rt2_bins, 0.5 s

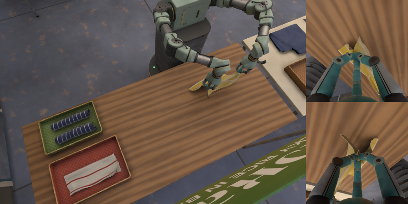R 607 -126 163, 0 0 -100, -100 0 0, 4, tips 0 -7 147, 10 7 147, -9 7 147. L 600 133 164, 0 0 -100, 100 1 0, 0, tips 0 3 147, 3 -7 147, -8 -5 143. Base. Camera 933 -688 1203, -34 16 -93, 42 91 1

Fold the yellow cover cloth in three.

0 128 128 147 127 120 128 230 128 128 128 128 128 128 128 128 128 129 128 146 128 119 128 229 128 128 128 128 128 128 128 128 128 128 128 128
